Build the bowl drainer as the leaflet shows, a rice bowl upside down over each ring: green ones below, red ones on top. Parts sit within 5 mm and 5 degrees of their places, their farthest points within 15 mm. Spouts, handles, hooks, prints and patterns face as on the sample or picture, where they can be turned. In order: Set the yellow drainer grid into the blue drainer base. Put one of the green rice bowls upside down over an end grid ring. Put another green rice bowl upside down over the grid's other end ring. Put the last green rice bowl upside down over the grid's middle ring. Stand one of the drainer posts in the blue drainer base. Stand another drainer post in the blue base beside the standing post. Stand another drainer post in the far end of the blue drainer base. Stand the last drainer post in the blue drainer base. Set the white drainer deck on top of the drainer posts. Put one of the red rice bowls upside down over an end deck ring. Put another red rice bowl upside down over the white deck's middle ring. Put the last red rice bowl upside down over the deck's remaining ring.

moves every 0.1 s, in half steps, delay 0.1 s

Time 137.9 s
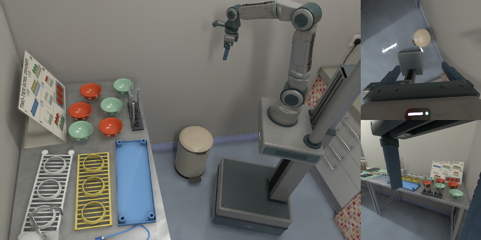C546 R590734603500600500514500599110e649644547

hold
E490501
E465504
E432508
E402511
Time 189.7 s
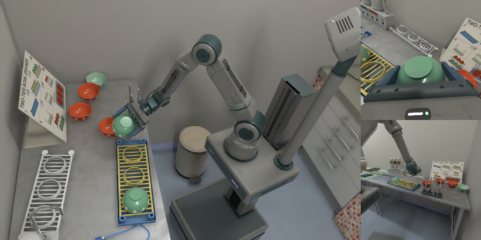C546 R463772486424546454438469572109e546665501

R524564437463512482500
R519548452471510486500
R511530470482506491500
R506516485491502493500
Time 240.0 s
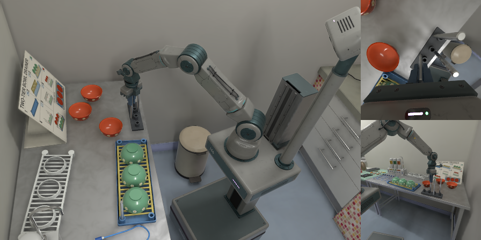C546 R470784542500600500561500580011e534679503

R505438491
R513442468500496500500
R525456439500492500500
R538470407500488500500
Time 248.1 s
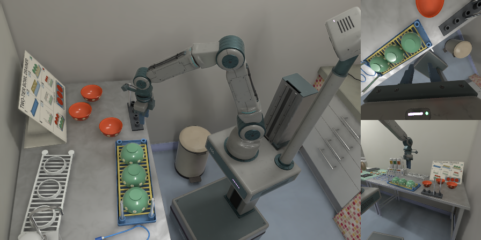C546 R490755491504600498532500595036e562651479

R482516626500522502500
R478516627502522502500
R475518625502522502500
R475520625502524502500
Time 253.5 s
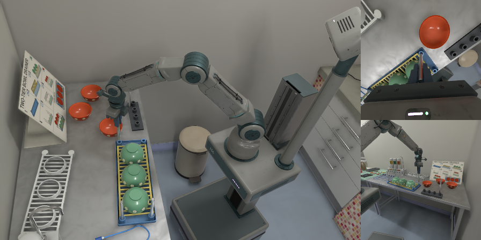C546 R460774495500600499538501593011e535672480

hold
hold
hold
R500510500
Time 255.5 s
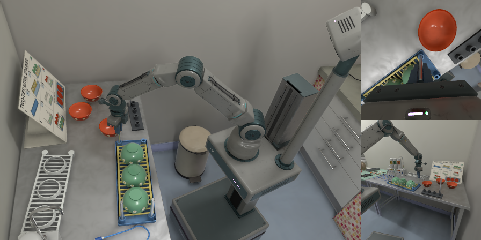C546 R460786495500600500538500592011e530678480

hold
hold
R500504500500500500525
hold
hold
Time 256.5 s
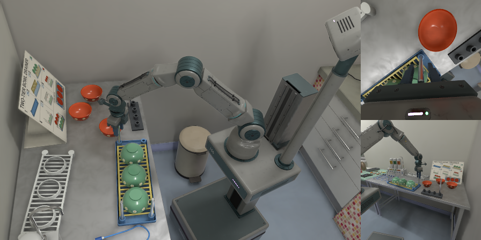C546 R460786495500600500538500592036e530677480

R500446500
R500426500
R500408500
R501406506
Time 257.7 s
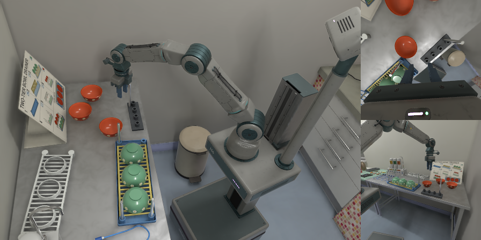C546 R461757533500600500544500590036e537673495

R513520619500504500500
R513524609500504500500
R514522585
R512518561502502502500
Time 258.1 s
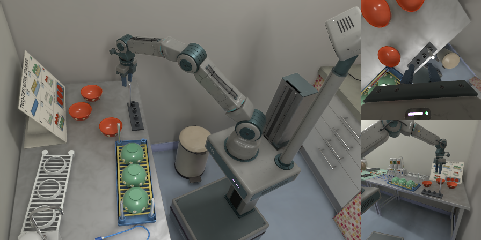C546 R464762558501600499547500588036e534682509

R506512536502502502500
R501506518
R501502508
hold
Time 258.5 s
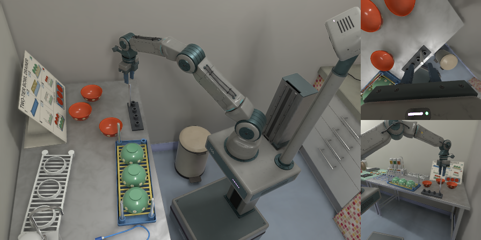C546 R465764565500600500548500588036e534686514

hold
hold
hold
R500512500
R502528500
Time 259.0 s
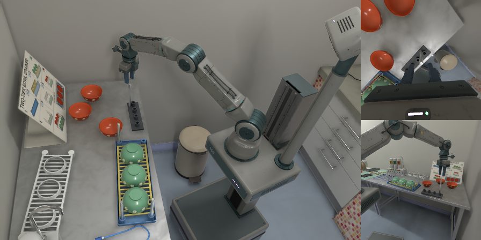C546 R465764565500600500548500588036e534686514

R502546500
R500554500
R500560500
R502558500
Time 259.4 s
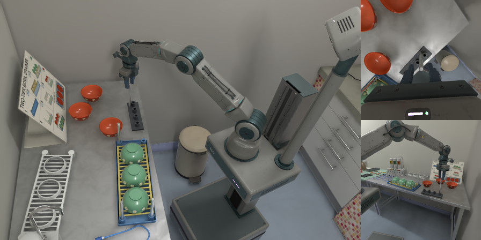C546 R465774565500600500548500588036e533688515

R502548500
R500534500
R500518498
hold
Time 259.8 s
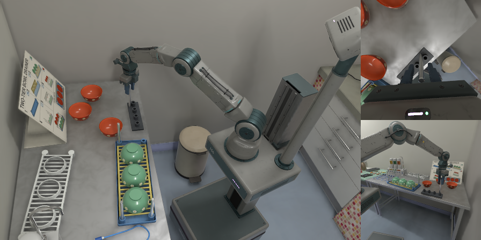C546 R466784565500600500548500588036e531692516

hold
R500500500500500500464
hold
hold
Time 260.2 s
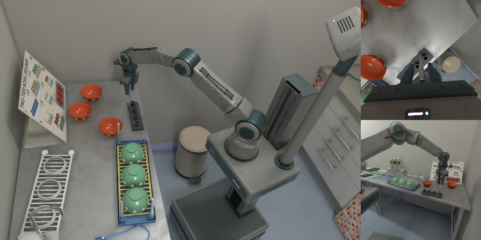C546 R465784565500600500548500588021e531693516

hold
R500498500
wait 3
R500484500
R500468500
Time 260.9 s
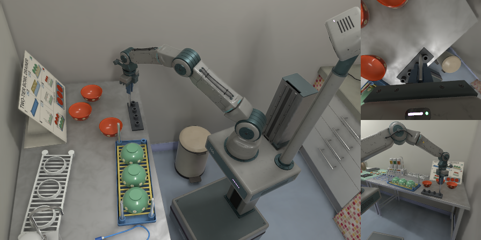C546 R465784565500600500548500588011e531693516

R503448495
R506440485
R515452457500496500500
R528474425500492500500e530432461
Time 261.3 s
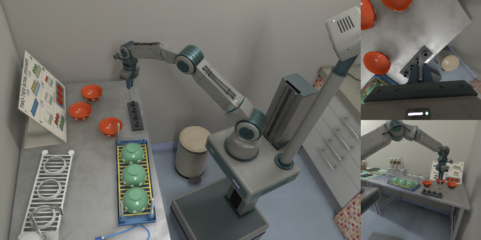C546 R466773562500600500547500588011e533687514

R537484391500488498500
R542486368500486498500
R542486358500486500500
R544486357500486500500
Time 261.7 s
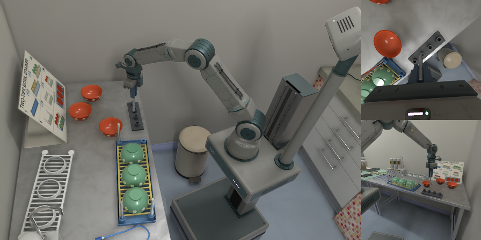C546 R474769538500600500539500592011e540672502

R545488363498486498500
R546490369498484498500
R545494391500484500500
R542502418500486500500
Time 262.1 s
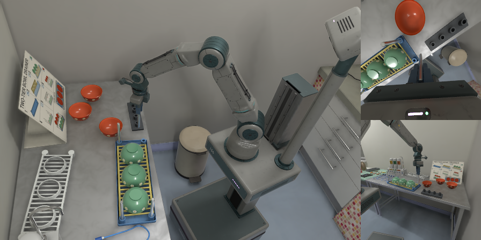C546 R484767509500600500528500596011e551659487

R529518451498490498500
R515532477
R505530491500498500500
R500520498
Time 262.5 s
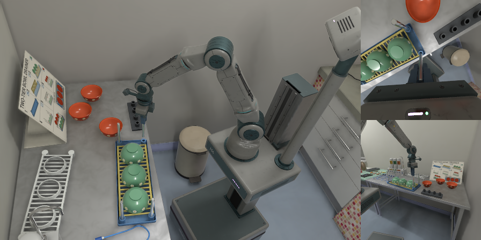C546 R489772500501600500523500597011e554656483

R500510500500500500500
hold
hold
hold
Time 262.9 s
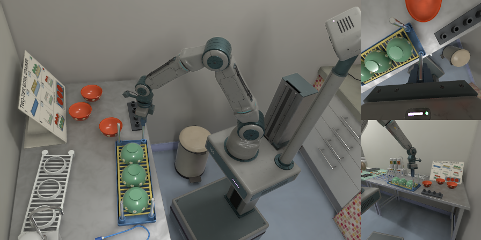C546 R489774500500600500522500597011e553657483

hold
R502510502
R504522501
R504528499
R502526500
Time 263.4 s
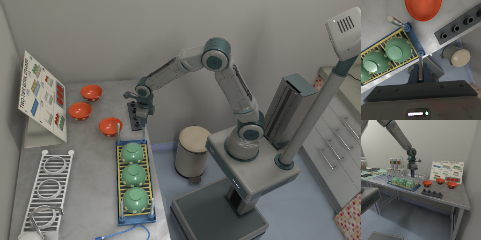C546 R490776500500600500522500597011e552658483

R500524500
R500524500
R500528500
R500534500
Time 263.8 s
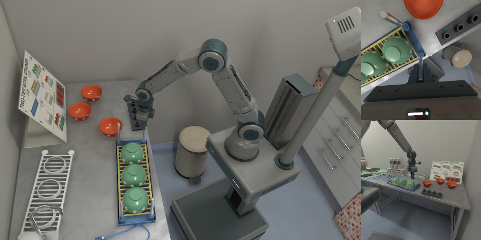C546 R490781500500600500522500597011e549660484

R500534500
R502534500
R502532500
R500530500
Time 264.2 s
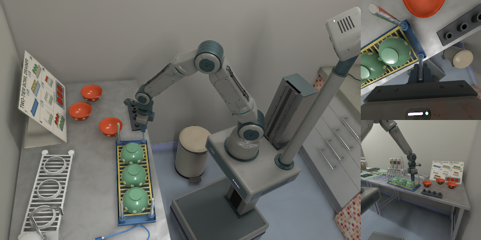C546 R490786500500600500523500597011e546662484

hold
R500528498
R500516498
R500504500
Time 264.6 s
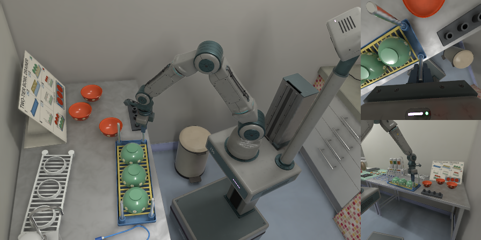C546 R490786500500600500523500597011e545662484

R500502500
hold
hold
R502502500500500500525
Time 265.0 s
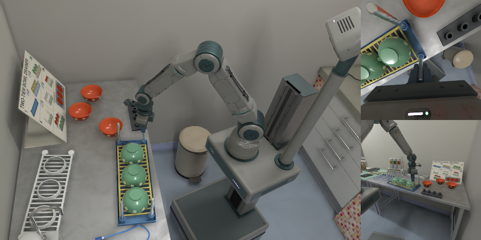C546 R490786500500600500523500597011e546662484

hold
hold
hold
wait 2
R500486500
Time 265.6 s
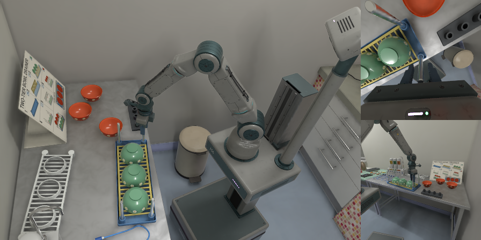C546 R490787500500600500523500597036e546662484

R498468500
R500442500
R498420498500500500534
R491414495500498500500
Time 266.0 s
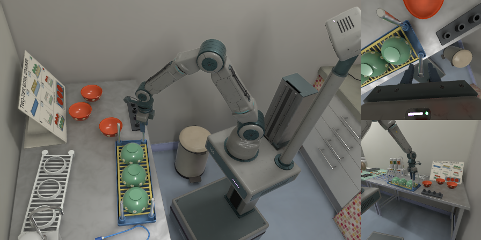C546 R490780500500600500523500597036e550659483

R480420487500496502500
R449440470501492504500
R419460450501486508500
R398478433502482512500
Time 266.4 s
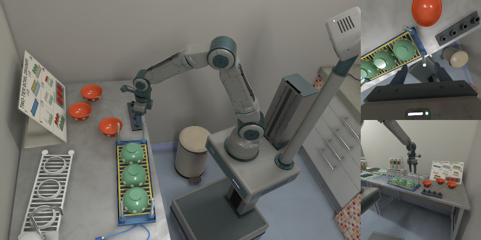C546 R485763497498600500519500598070e556655481

R391490426500480514500
R388498423501480516500
R388504423501482518500
R390512420499482520500
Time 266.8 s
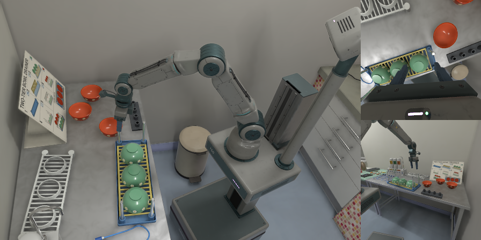C546 R465760483490600500507501600070e546661476

R392518420498482523500
R392524420498484525500
R392530420498486527500
R393538424498488527500
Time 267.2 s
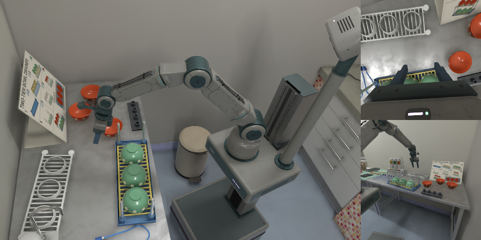C546 R439763464474597497492501600070e535672470

R394546432498490527500
R395554440498496529500
R398560445497500529500
R402568455497504529500
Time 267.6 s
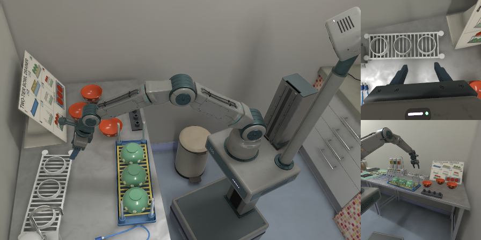C546 R416772449457590494486500599070e523689463

R407572464497506529500
R425564474498506525500
R445548483497506519500
R467530493498506512500
